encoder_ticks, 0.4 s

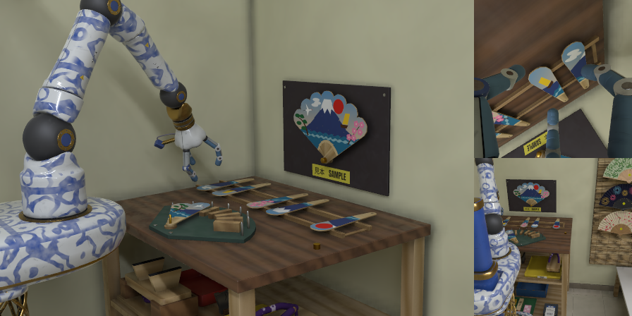R joints -22 27 -3 114 15 12 -23, 562 186 100, 43 18 -89, 77 43 46, 82, tips 0 -49 146, 42 25 147, -42 24 147. Torso joints 523. Base. Camera -391 -1358 473, 56 80 -19, 82 -58 -3
1795,2353,2010,3340,2218,2189,1788,82,0,-49,146,42,25,147,-42,24,147,523,0,0,2048

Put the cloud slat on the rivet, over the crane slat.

1765,2535,2022,2990,2083,2533,1571,81,0,-48,146,42,24,147,-42,24,147,524,0,0,2048
